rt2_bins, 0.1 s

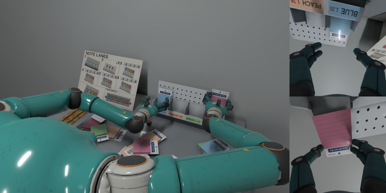R 694 -348 175, 99 1 -10, 1 99 14, 69, tips 0 -45 145, 12 42 146, -12 41 147. L 606 -68 141, 100 -1 -9, 0 99 -12, 82, tips 0 50 145, 12 -49 147, -12 -49 147. Base. Camera -161 -363 690, 76 36 -54, 43 -90 -1

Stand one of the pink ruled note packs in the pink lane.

0 130 128 121 125 128 128 144 128 128 128 128 128 128 128 128 128 128 128 128 128 128 128 88 128 128 128 128 128 128 128 128 128 128 128 128
